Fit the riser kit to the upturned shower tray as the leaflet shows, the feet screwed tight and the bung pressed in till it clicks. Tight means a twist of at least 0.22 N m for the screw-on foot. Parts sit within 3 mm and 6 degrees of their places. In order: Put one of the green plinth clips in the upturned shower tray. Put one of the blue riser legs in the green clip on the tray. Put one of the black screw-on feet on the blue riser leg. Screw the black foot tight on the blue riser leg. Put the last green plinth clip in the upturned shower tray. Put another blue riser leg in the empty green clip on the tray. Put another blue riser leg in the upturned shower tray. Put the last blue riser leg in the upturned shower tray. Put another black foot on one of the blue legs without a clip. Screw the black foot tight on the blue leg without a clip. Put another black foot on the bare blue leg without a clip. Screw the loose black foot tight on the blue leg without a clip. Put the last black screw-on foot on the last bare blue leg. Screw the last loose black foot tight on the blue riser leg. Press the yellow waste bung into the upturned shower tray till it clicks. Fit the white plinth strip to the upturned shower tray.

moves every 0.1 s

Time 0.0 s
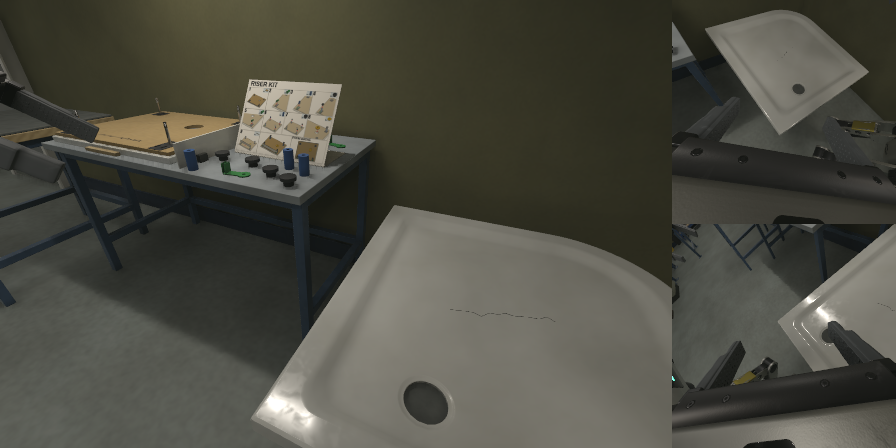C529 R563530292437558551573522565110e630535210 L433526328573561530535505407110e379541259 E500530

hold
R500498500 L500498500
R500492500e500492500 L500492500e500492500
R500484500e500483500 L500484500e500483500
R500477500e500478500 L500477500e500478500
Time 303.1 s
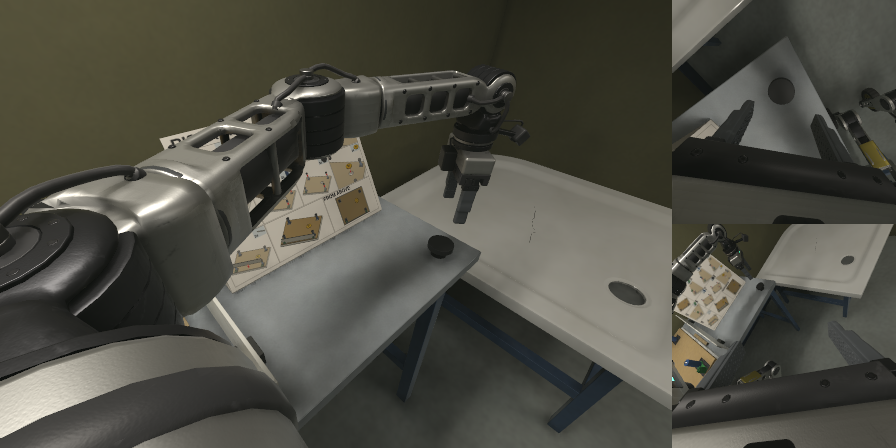C537 R593527221499558581596522485110e572532118 L557591371500600500495500400076e492534340 E550538

L498547503
L499536502
L500523501
L501510500
hold
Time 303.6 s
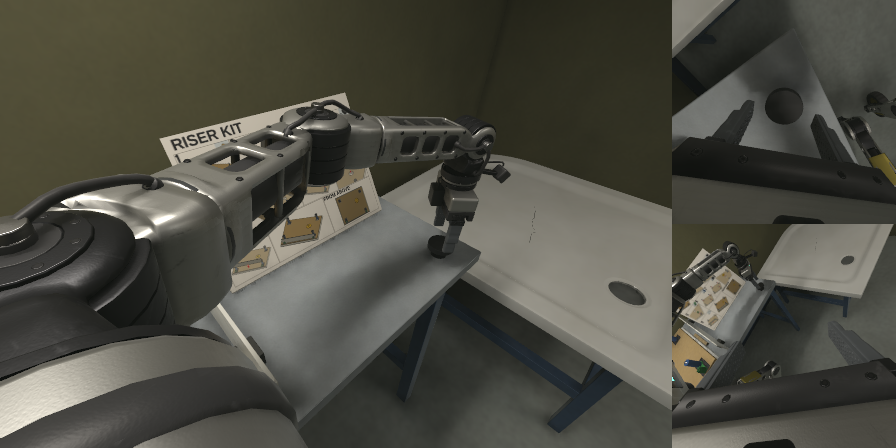C537 R593527221499558581596522485110e572532118 L557608372500600500496500400076e494542339 E550538

L500500500
hold
L500502500
L500512499501500500500
L500522499
L500522500
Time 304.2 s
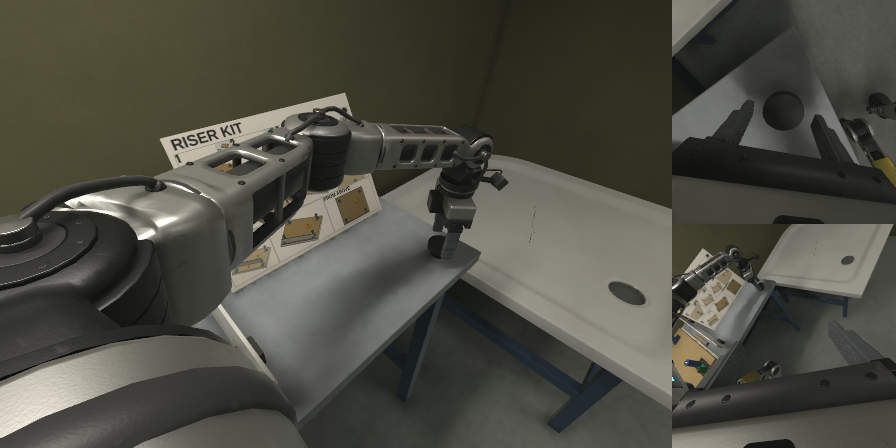C537 R593527221499558581596522485110e572532118 L557613372500600500496500400076e494544339 E550538

L500516500
L500509500
hold
hold
hold
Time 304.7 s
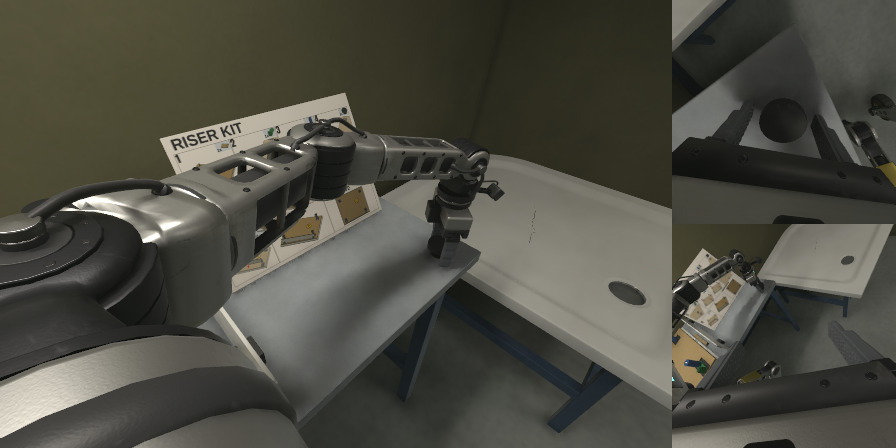C537 R593527221499558581596522485110e572532118 L557617372500600501496501400076e495547338 E550538

L500500500500500500460
L500500500500500500460
L500500500500500500460
L500500500500500500490
L500499500500500500490
L500499500500500500490
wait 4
L500491500
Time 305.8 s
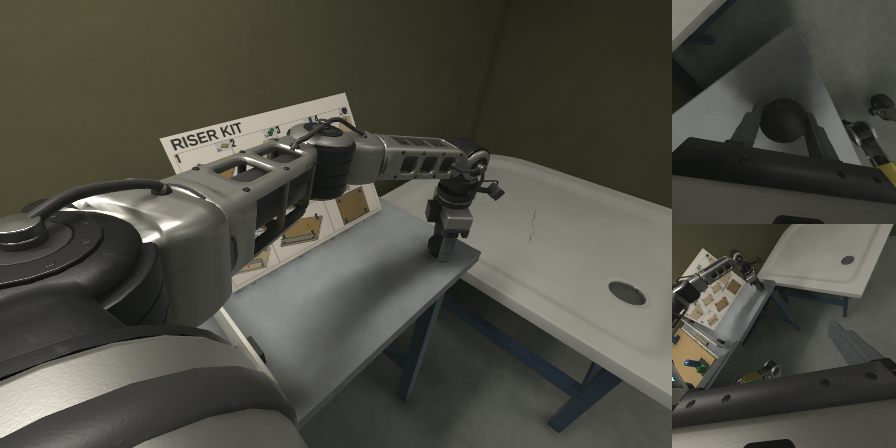C537 R593527221499558581596522485110e572532118 L557617372500600501496501400052e495546338 E550538

L500479500
L500465500
L500454500
L500447500
L499446500
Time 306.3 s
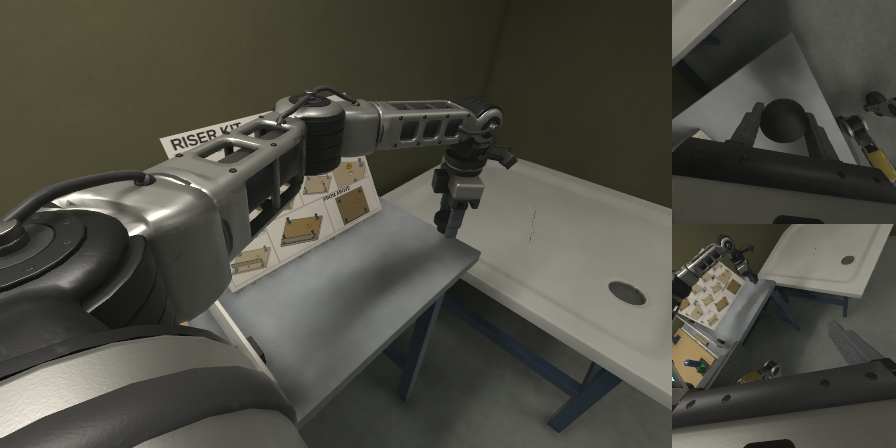C537 R593527221499558581596522485110e572532118 L557597372500600501496501400052e492537340 E550538

L497450498499498500500
L494454496499497500500
L487463492500494500500
L481473488500490501500
L473485483500487501500e465491506
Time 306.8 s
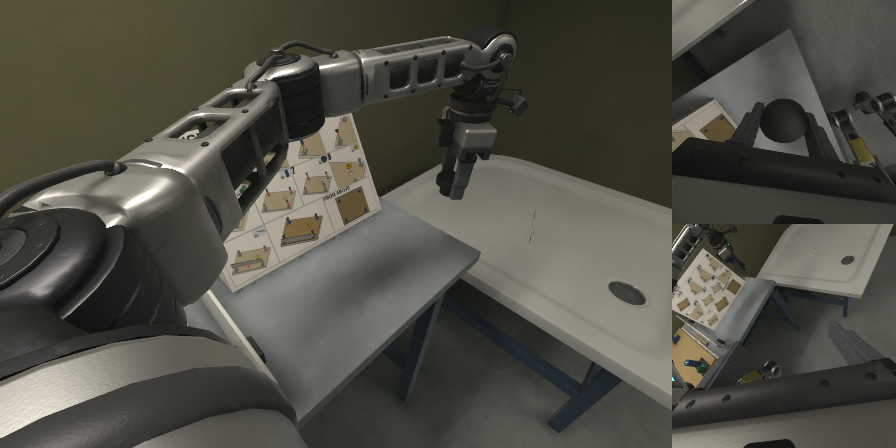C537 R593527221499558581596522485110e572532118 L553576369500600501503501400052e485528342 E550538

L467493479499484500500
L463498477499482500500
L462500476499481500500
L462501476499481500500
L462500476499481500500
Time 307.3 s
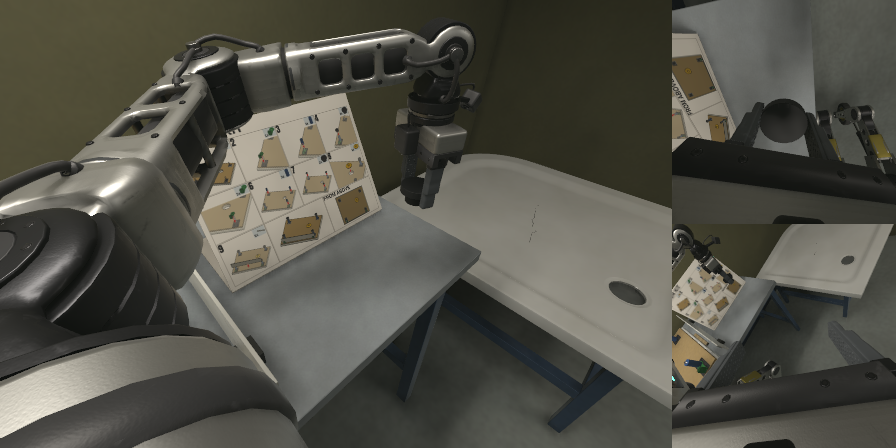C537 R593526221499558581596522485110e573532118 L532572356501600501537500407052e461527343 E550538

L461500476499481500500
L461500475499481501500
L462500475499481501500
L462500476499482500500
L461500476499482500500
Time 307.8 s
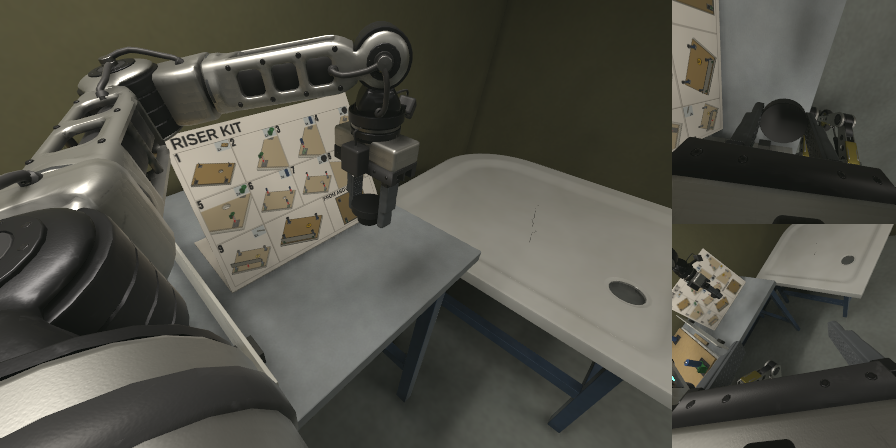C537 R593526221499558581596522485110e573532118 L511572343501600500567500426052e440530339 E550538

L463501477499482500500
L471501482500485501500
L480500487500490501500
L490500493499495500500
L497500498499498500500
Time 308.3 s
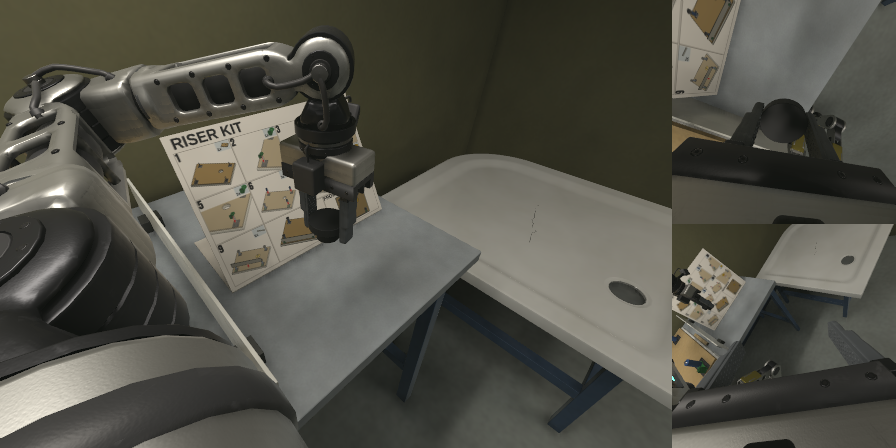C537 R593526221499558581596522485110e573532118 L498572334500600500582500443052e427532332 E550538

hold
hold
B499500500
B494500500
B484500501
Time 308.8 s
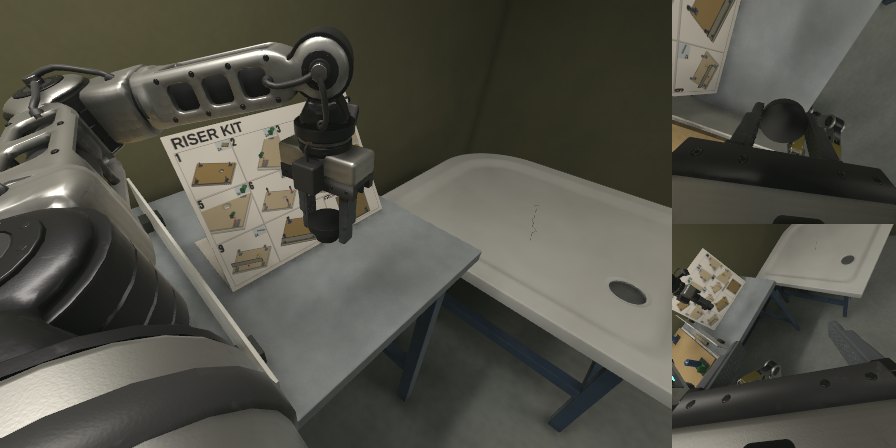C537 R592526221499558581596522485110e572532118 L498573334500600499583500444052e427532332 E550538

B473500502
B462500503
B453500504
B445500505
B440500505
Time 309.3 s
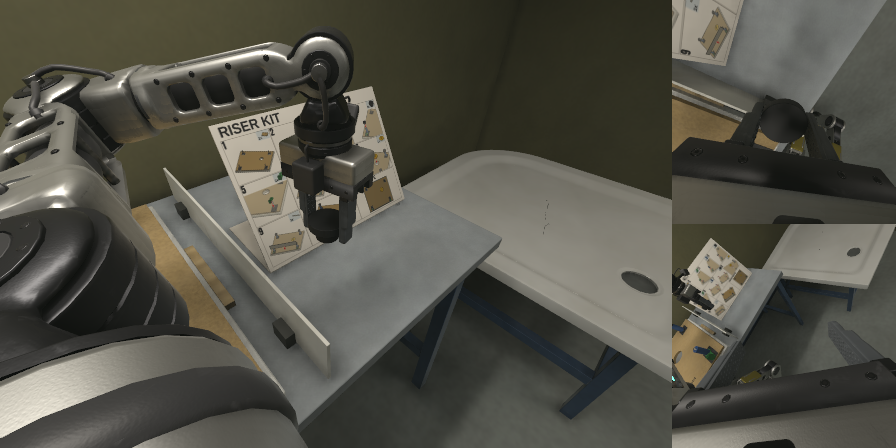C537 R593526221499558581596522485110e572532118 L498573334500600499583500444052e427532332 E550538

B436499505
B435499505
B435500505
B438500505
B442500504
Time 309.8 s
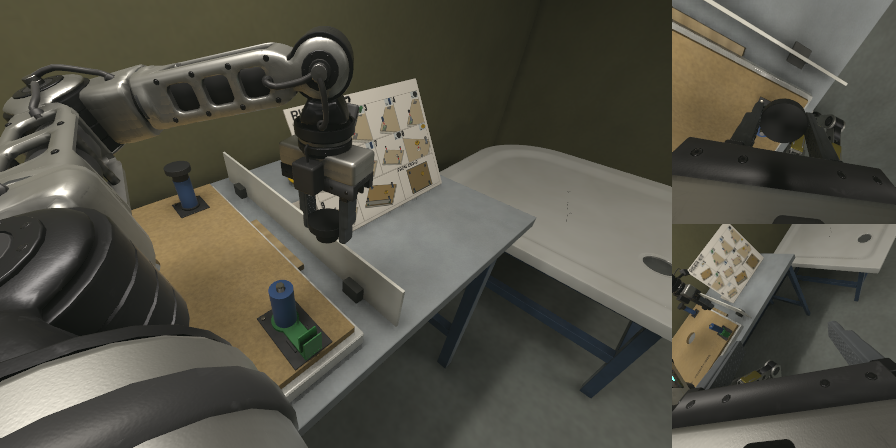C537 R593526221499558581596522485110e573532118 L498572334500600500583500444052e427532332 E550538

B448500504
B456500503
B465500503
B475500502
B486500501
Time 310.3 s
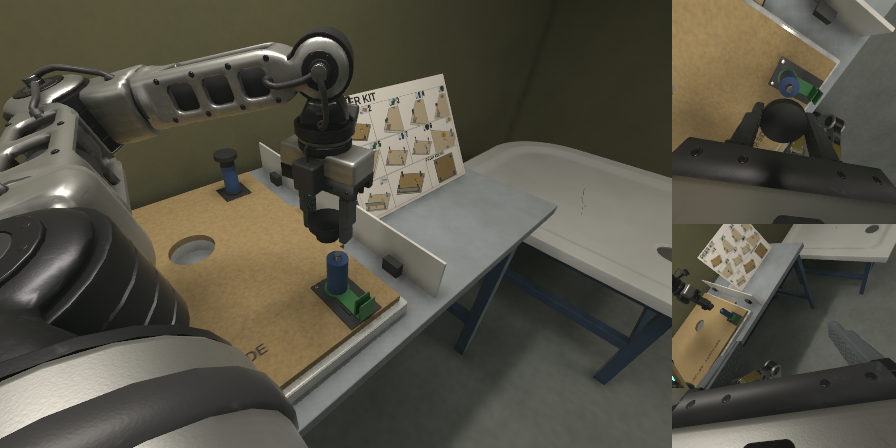C537 R593526221499558581596522485110e572532118 L498572334500600500583500444052e426532331 E550538

hold
hold
hold
hold
hold
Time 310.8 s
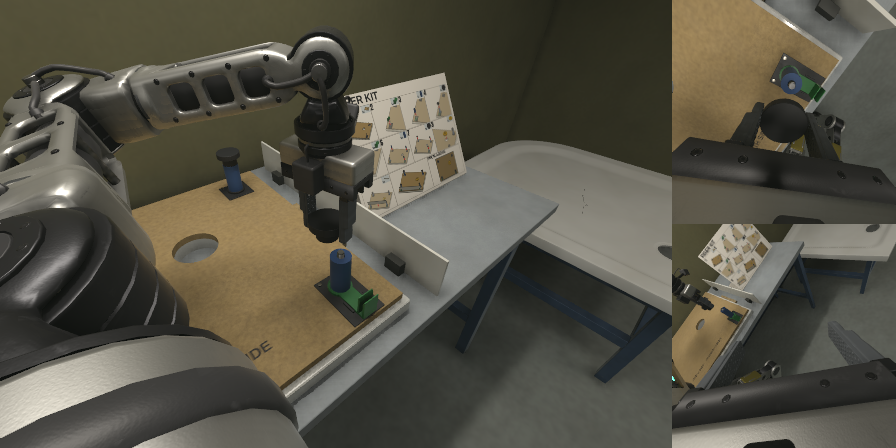C537 R593526221499558581596522485110e573532118 L498572334500600500583500444052e427532332 E550538

hold
L502502501500497500500
L504505503500493500500
L506509505500488500500
L507512506500484500500
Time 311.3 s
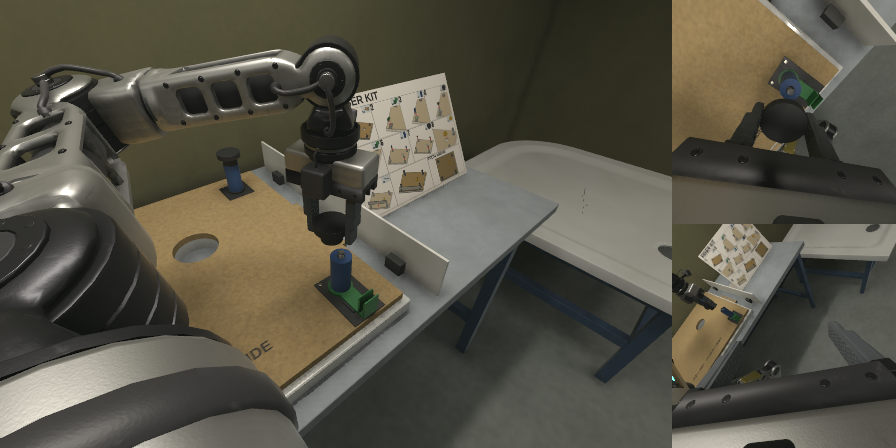C537 R593526221499558581596522485110e573532118 L500575335500600500589500455052e428532333 E550538

L508513506500483500500
L508513506501484500500
L506514504501488500500
L504514502500493500500
L502511501
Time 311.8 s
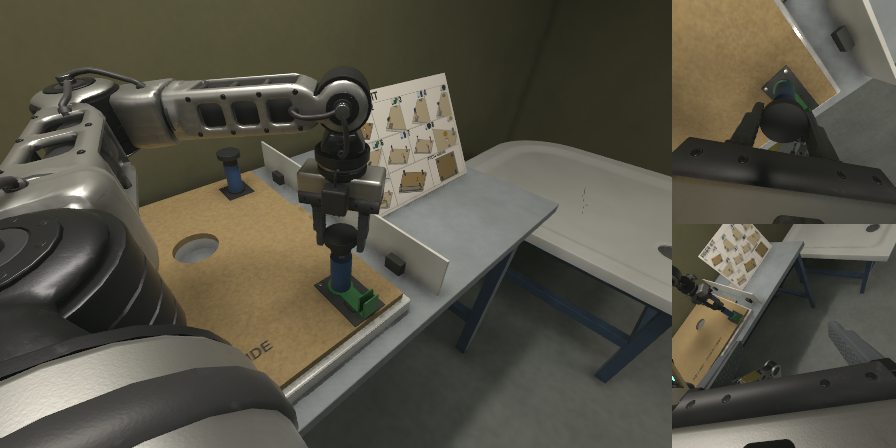C537 R593526221499558581596522485110e573532118 L503582338500600500597500476052e431533334 E550538

L500508500
L500506500
L500504500
hold
hold
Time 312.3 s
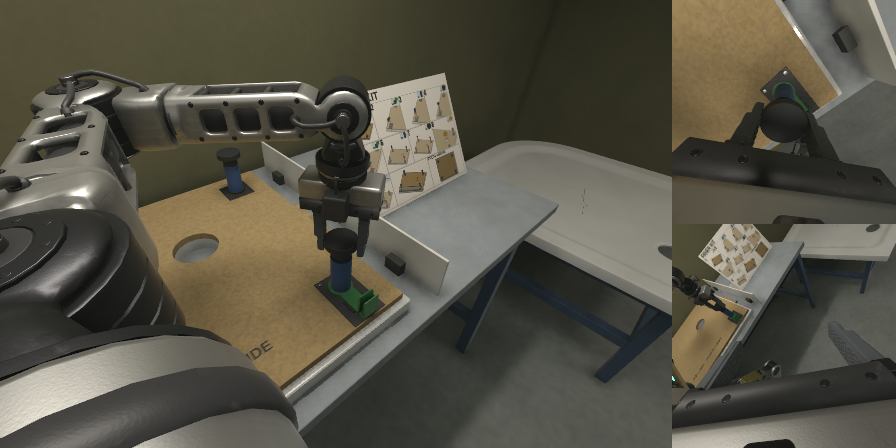C537 R593526221499558581596522485110e573532118 L503585338500600500597500476052e431533335 E550538

L500502500500511500500
L500502500500529500500
L500502500500542500500
L500502500500547500500
L499503500500547500500
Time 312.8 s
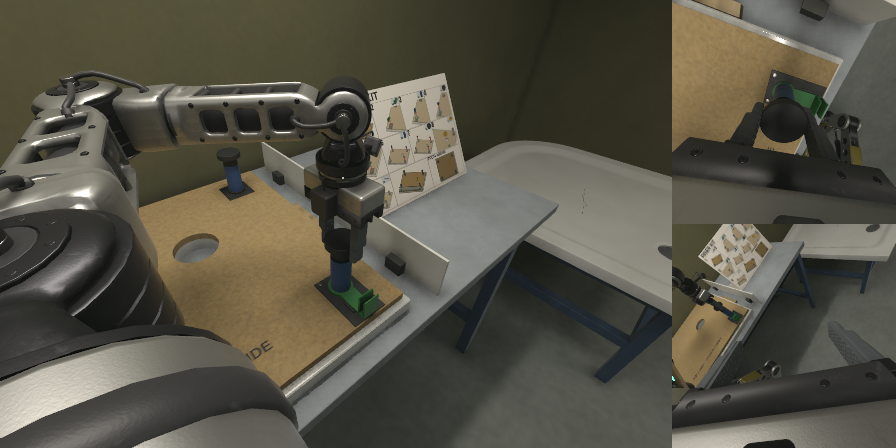C537 R593526221499558581596522485110e573532118 L503585338500600500564500423052e431534335 E550538

L499502500500547500500
L499502500500548500500
L499502500500548500500
L499502500500547501500
L499502500500547501500
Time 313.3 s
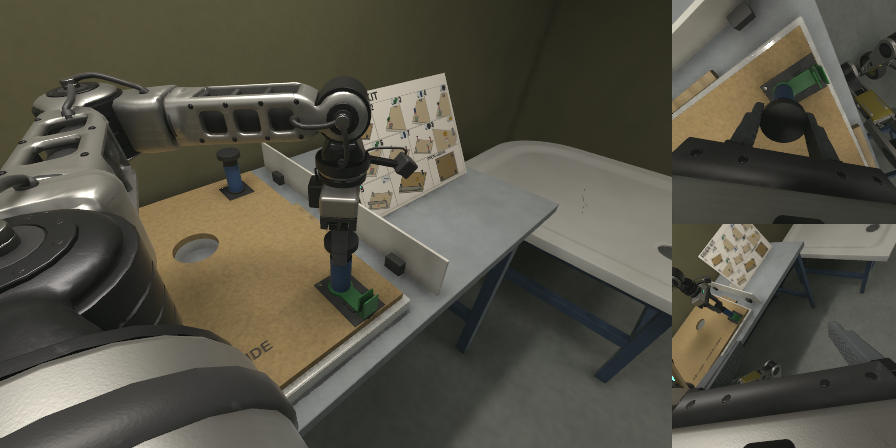C537 R593526221499558581596522485110e573532118 L503585338500600500482500402052e431534335 E550538

L499503500500547501500
L499502500500547501500
L499502500500548501500
L499502500500548501500
L499502500500547501500
